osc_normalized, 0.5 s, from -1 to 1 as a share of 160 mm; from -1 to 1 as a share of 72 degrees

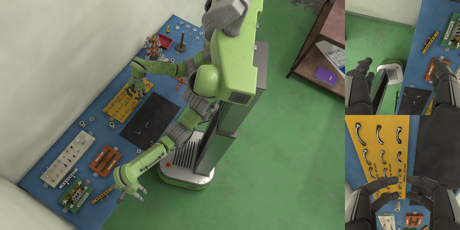R 432 -36 89, 6 18 -98, -95 30 0, 14, tips 18 -15 131, 18 15 131, -18 15 131, -18 -15 131. L 297 532 212, 0 0 -100, 98 -18 0, 126, tips 18 74 147, 18 -74 147, -18 -74 147, -18 74 147. Base. Camera 149 791 1505, 2 -47 -88, -97 -21 9

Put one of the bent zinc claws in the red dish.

[-0.137, 0.592, -0.171, 0.003, 0.001, -0.410, 0.78, 0.000, 0.000, 0.000, 0.000, 0.000, 0.000, 0.000, 0.000, 0.000, 0.000, 0.000, 0.000, 0.000, 0.000, 0.000, 0.000, 0.000, 0.000, -1.00, 0.000, 0.000, 0.000, 0.000, 0.000, 0.000, 0.000, 0.000, 0.000, 0.000, 0.000, 0.000, 0.000, 0.000, 0.000]
